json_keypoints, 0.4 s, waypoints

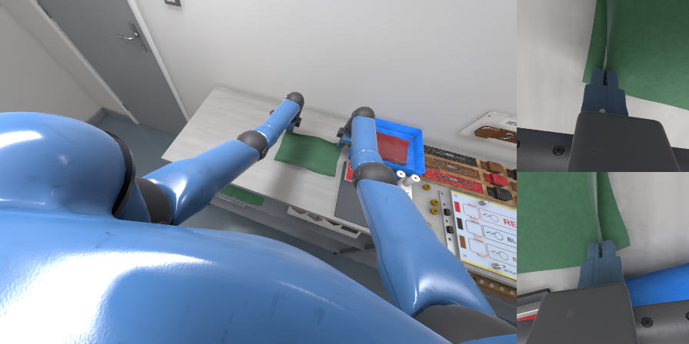R 739 -167 849, 15 0 -99, 99 0 15, 2. L 734 99 849, 19 0 -98, -98 0 -19, 2. Base. Camera 91 23 1564, 44 17 -88, 36 -93 0
{"right": {"points": [721.0, -167.5, 967.2, 728.4, -167.3, 846.9, 749.8, -167.2, 850.2]}, "left": {"points": [711.7, 98.9, 966.8, 723.4, 99.1, 846.9, 744.7, 99.1, 851.0]}, "base": [0.0, 0.0, 0.000]}

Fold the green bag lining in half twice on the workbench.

{"right": {"points": [721.2, -167.9, 959.0, 722.4, -167.8, 836.8, 767.2, -167.8, 845.8]}, "left": {"points": [714.2, 98.8, 957.2, 720.4, 98.9, 835.2, 764.8, 98.9, 846.0]}, "base": [-0.1, 0.2, 0.000]}
